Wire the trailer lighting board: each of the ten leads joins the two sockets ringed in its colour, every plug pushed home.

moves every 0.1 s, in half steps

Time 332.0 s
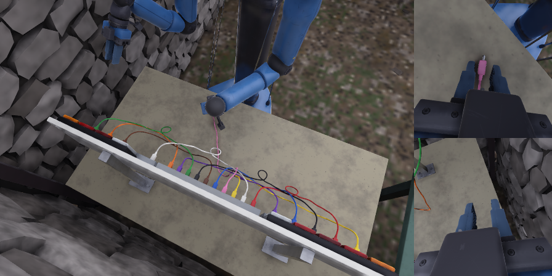C568 R396688407460574446419500559027e464704468 L487755392490586549598500521026e558704410

L499522498498498501474
L500512500
hold
hold
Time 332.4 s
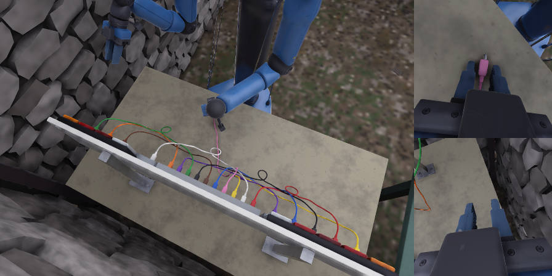C568 R396688407460574446419500559027e463704468 L487758392489587549598500522026e558704410

hold
hold
hold
hold
L493486493499490498500
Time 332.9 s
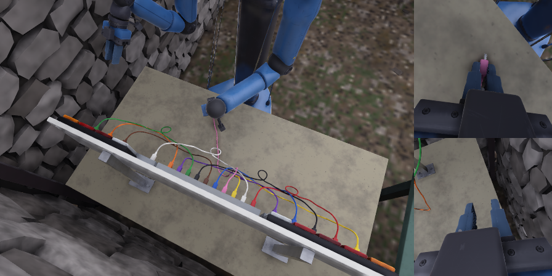C568 R396688407460574446419500559027e463704468 L487758391489587549598500522011e558704410

L483470483499478498500
L469448470498460497500
L458430458497444495500
L452424449497436495500
